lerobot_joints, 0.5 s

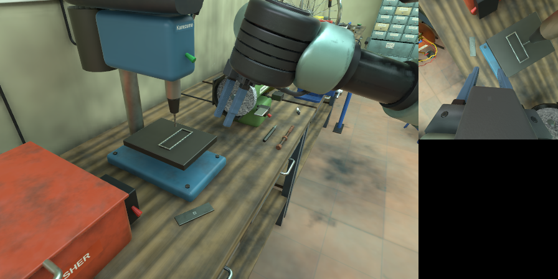R joints 8 105 87 110 -88 -101 -127, 313 -335 1019, 37 6 -93, 17 -99 1, 43. Torso joints 548. Camera 482 207 1312, -20 -82 -54, -97 23 2
{"j1.pos": 8.4, "j2.pos": 105.3, "j3.pos": 87.0, "j4.pos": 110.3, "j5.pos": -87.8, "j6.pos": -100.8, "j7.pos": -127.4, "grip.pos": 54, "t1.pos": 548.2}

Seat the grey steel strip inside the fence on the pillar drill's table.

{"j1.pos": 3.9, "j2.pos": 100.7, "j3.pos": 104.0, "j4.pos": 120.3, "j5.pos": -70.8, "j6.pos": -97.4, "j7.pos": -139.8, "grip.pos": 54, "t1.pos": 548.9}
